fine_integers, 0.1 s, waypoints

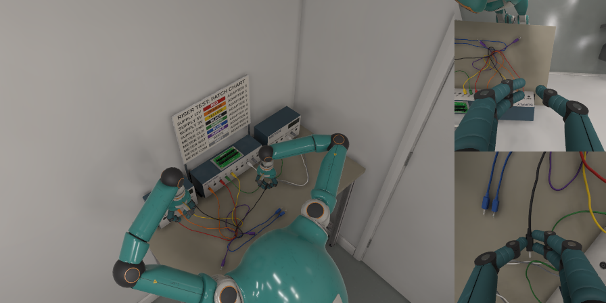R 398 -275 951, 1 -2 -100, 90 43 1, 6, tips 0 -13 144, 12 11 146, -12 10 146. L 350 185 1222, 6 0 -100, -1 100 0, 16, tips 0 17 145, 12 -16 146, -12 -17 147. Base. Camera -342 419 2305, 56 -37 -74, -62 -78 -8
39831,-27469,95090,16673,26363,-118,569,0,-1253,14418,1151,1061,14600,-1152,991,14594,34989,18526,122157,-80,30863,40,1632,0,1724,14546,1151,-1585,14638,-1152,-1651,14681,0,0,0

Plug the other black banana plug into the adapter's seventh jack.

41410,-27691,95157,14578,27501,-107,0,0,1218,13036,1152,-925,13681,-1152,-1025,13576,34967,18509,122195,-79,30857,32,1570,0,1734,14553,1151,-1589,14630,-1151,-1606,14614,-33,-42,-1
